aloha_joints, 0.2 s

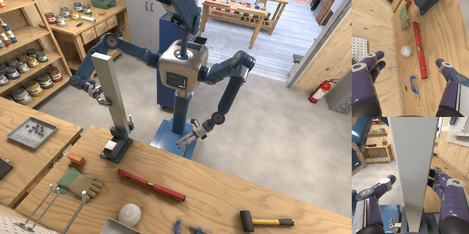R joints 140 39 78 43 -93 -32, 561 -260 398, 1 99 -17, 100 -1 0, 62, tips 0 -40 145, 12 39 147, -12 39 147. L joints 153 27 106 55 -28 -92, 638 212 311, 55 -57 -60, -63 18 -75, 109, tips 0 64 145, 12 -62 146, -12 -62 146. Torso joints 829. Camera 1133 288 1098, -63 -17 -75, -34 94 7
[2.667, 0.475, 1.850, 0.962, -0.490, -1.613, 0.86, 0.000, 0.064, 0.145, 0.012, -0.062, 0.146, -0.012, -0.062, 0.146, 2.449, 0.687, 1.356, 0.755, -1.615, -0.555, 0.49, 0.000, -0.040, 0.145, 0.012, 0.039, 0.147, -0.012, 0.039, 0.147, 0.829]

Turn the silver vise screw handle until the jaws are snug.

[2.667, 0.473, 1.851, 0.966, -0.490, -1.615, 0.86, 0.000, 0.064, 0.145, 0.012, -0.063, 0.147, -0.012, -0.063, 0.147, 2.433, 0.717, 1.292, 0.732, -1.666, -0.531, 0.70, 0.000, -0.058, 0.145, 0.012, 0.057, 0.147, -0.012, 0.056, 0.147, 0.829]
